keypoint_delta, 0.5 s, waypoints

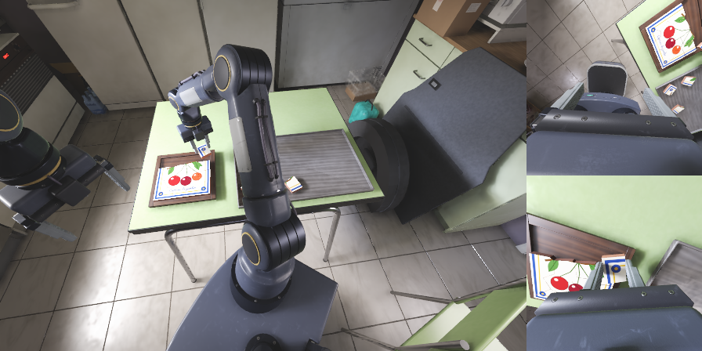R -240 615 556, 0 100 0, 85 0 53, 40. L -320 368 176, 0 100 0, 49 0 87, 110. Base. Head -60 55. Camera 686, 0 82 57, 100 0 0

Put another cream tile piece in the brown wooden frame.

R377505478501500520495500479 L500500500500500500500500500 B500500500 E500500
